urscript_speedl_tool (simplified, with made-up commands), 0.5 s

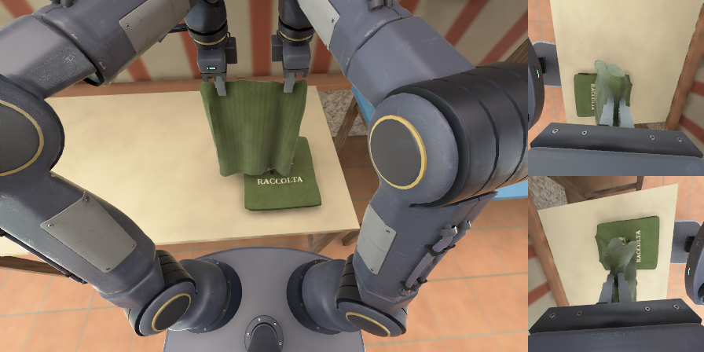R 58 320 451, -1 98 17, 6 17 -98, 7. L -100 320 440, -1 98 18, -5 -18 98, 8. Base. Camera 732, 0 86 52, 100 0 0

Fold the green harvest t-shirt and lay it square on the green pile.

right: speedl(in_tool([0.033, -0.050, 0.006, 0.10, 0.03, -0.01]), a=5)
right: rq_move(246)
left: speedl(in_tool([-0.032, 0.051, 0.005, -0.09, -0.01, -0.01]), a=5)
left: rq_move(240)
set_base([0.000, 0.000, 0.000])
